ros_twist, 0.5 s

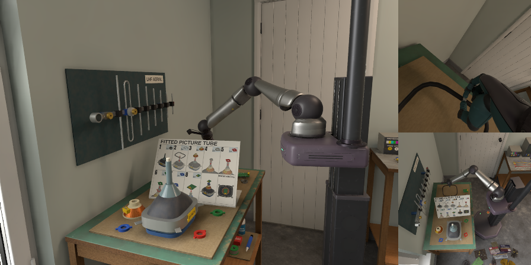R 550 -440 104, 0 0 -100, -8 -100 0, 1, tips 18 33 107, 20 54 107, 6 45 63, -10 42 56, -22 42 51. Base. Camera 243 1130 552, 22 -96 -18, -98 -22 -3

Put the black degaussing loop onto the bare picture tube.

twist: {linear: {x: 0.002, y: 0.006, z: 0.160}, angular: {x: 0.13, y: -0.01, z: -0.25}}
gripper: {position: 0.000}
thumb: {thumb_x: 0.007, thumb_y: 0.041, thumb_z: -0.032}
index: {index_x: 0.008, index_y: -0.033, index_z: -0.031}
middle: {middle_x: 0.000, middle_y: 0.000, middle_z: -0.001}
ring: {ring_x: 0.001, ring_y: 0.002, ring_z: 0.000}
little: {little_x: -0.001, little_y: -0.001, little_z: 0.002}
cmd_vel: {linear: {x: 0.000, y: 0.000}, angular: {z: 0.000}}
